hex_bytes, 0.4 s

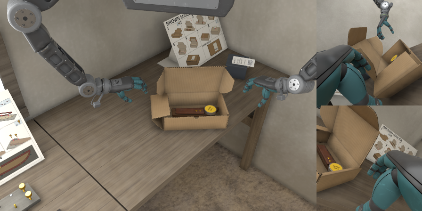R 407 821 1031, -21 95 23, -57 -31 76, 70, tips 15 4 125, 21 89 126, 4 89 125, -13 90 122. L -81 837 1055, 53 78 33, -81 58 -10, 68, tips 15 -5 125, 21 -88 125, 4 -88 125, -12 -89 121. Base. Camera 966, 1 65 76, 100 -1 0

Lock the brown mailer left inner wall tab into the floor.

B417D285091077BA416A78008A280080079F8008007B68008007D78009507B882C89C84A8E33BF7FF8228098007DC8007FF7E08008007DC800800800800
